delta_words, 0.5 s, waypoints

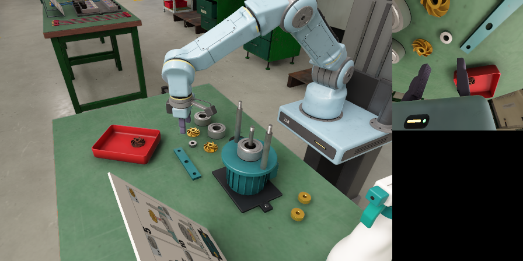R -49 464 657, 0 100 -1, -23 0 -97, 52. Camera 1364, -1 58 81, 100 2 0

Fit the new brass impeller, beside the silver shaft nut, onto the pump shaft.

R right 54 down 14 near 12 cw 47
